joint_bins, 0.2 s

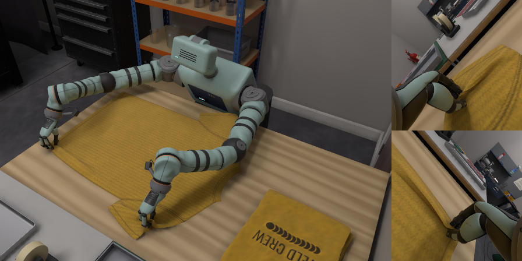R joints 104 57 -38 57 90 -91 39, 809 -295 14, 0 0 -100, 99 11 0, 6, tips 13 28 105, 18 46 106, 4 46 106. L joints 109 43 -35 49 74 -96 55, 835 233 14, 0 0 -100, -99 -11 0, 8, tips 12 -28 104, 18 -49 106, 4 -49 105. Torso joints 15. Base. Camera 1263 730 923, -61 -46 -65, -60 80 1

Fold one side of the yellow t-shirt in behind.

127 129 128 129 128 128 128 0 128 130 128 128 125 127 128 125 128 126 129 128 132 129 126 131 0 128 127 128 128 131 128 128 130 128 128 128 128 128
